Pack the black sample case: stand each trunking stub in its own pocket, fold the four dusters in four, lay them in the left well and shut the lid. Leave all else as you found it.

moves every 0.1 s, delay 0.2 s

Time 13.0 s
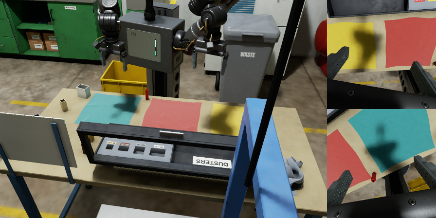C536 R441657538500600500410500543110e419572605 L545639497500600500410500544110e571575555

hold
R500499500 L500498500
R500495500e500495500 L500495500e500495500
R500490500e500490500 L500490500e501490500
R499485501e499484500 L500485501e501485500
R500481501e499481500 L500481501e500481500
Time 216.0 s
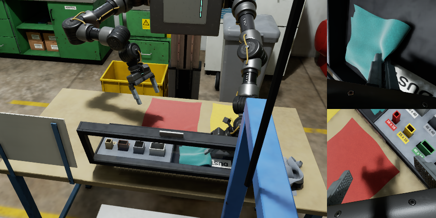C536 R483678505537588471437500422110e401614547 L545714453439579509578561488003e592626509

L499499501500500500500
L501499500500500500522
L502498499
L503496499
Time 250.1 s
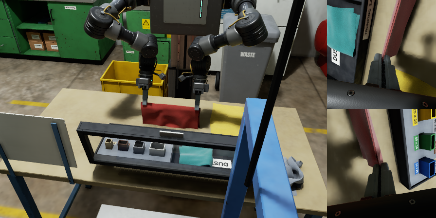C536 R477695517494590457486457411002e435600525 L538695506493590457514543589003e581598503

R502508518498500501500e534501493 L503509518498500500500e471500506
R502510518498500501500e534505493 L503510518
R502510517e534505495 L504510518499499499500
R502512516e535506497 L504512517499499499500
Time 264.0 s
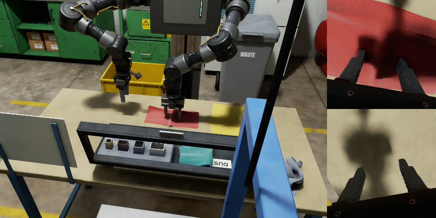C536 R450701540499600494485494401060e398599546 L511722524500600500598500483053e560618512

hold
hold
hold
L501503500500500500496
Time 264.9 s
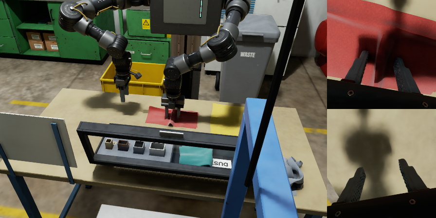C536 R450701540499600494485494401060e398599546 L511722524500600500598500483046e560618512

hold
hold
L500503500500500499495
hold
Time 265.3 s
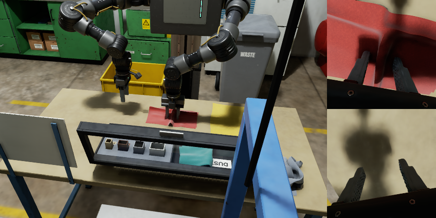C536 R450701540499600494485494401060e398599546 L511722524500600500599500483041e560618512

L501503500500500500500
hold
hold
hold
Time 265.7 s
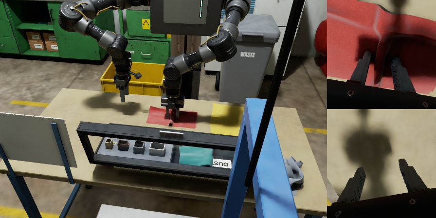C536 R450701540499600494485494401060e398599546 L511722524500600500599500483036e560618512

hold
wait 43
L501503500500500500495
hold
hold
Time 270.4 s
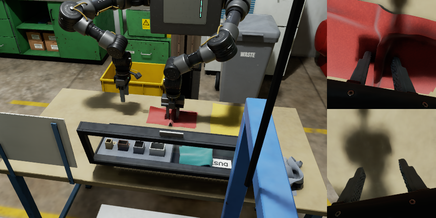C536 R450701540499600494485494401060e398599546 L511722524500600500599500483034e560618512

L501503500500500499497
hold
hold
L501504500500500500497
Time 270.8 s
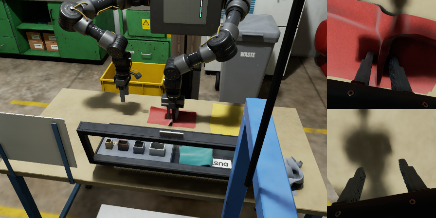C536 R450701540499600494485494401060e398599546 L511722524500600500599500483029e560618512

L501503500
L501503500
hold
L501503500500500500495
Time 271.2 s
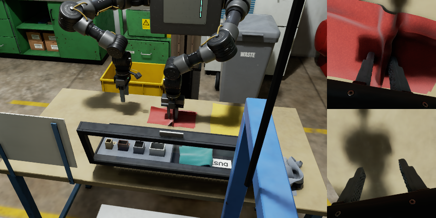C536 R450701540499600494485494401060e398599546 L511722524500600500599500483026e560618512

hold
hold
hold
L501503500500500499495
hold
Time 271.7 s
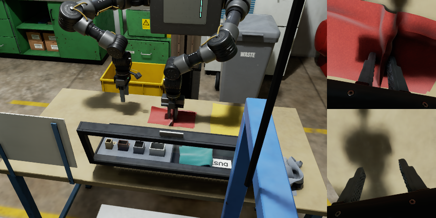C536 R450701540499600494485494401060e398599546 L511722524500600500599500483021e560618512

L501503500500500500497
hold
L501503500500500500493
L501504500500500499493
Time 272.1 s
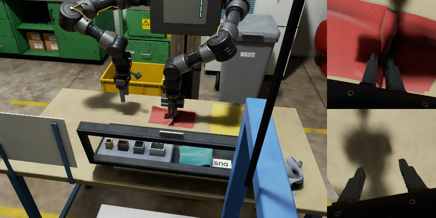C536 R450701540499600494485494401060e398599546 L511722524500600500599500483014e560618512

L501503500500500499495
hold
hold
hold
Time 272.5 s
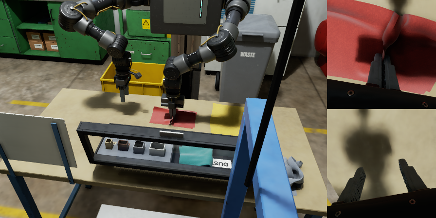C536 R450701540499600494485494401060e398599546 L511722524500600500599500483003e560618512

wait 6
L501500500500500501500
L501497500
L500491499500500502500
L500486499500500502500
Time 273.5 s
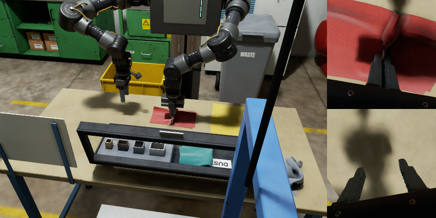C536 R450702540499600495485494401060e398599546 L511721524500600500599500483003e561618512

L501483498501500503500
L501483497501500504500
L503482495501500505500
L504480492501500505500
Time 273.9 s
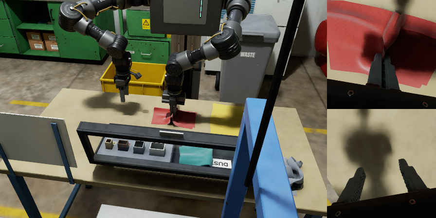C536 R450701540499600494485494401060e398599546 L511715523495600501598505483003e565614509

L505480491501500505500
L504480492501500506500
L504480492502500506500
L505480492502500506500
